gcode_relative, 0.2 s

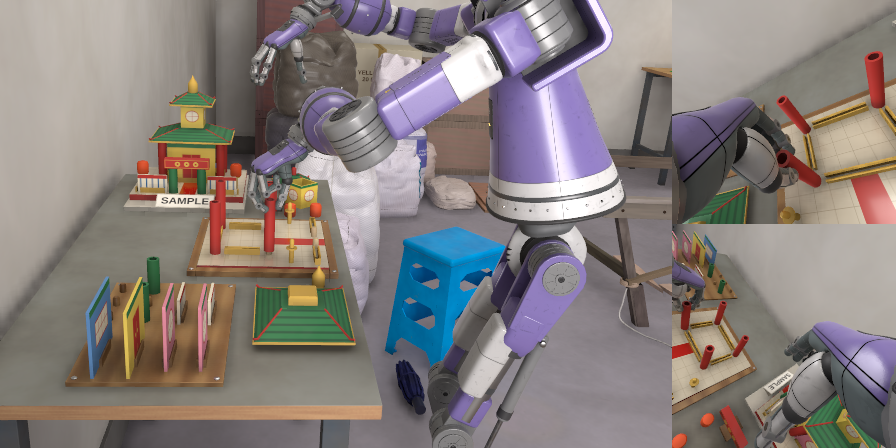R 495 -319 1108, 0 0 -100, 77 64 1, 96, tips 15 -12 123, 21 106 124, 4 106 125, -13 107 122. L 460 5 904, 0 -2 -100, -91 -42 1, 14, tips 15 -30 124, 24 -60 126, 6 -58 125, -10 -43 56. Base. Camera 224 1347 1346, 7 -94 -33, -99 -9 5

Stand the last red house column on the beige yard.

T2 G91 G1 X0.3 Y0.0 Z-7.0 A0.0 B0.0 C0.0 S0.0
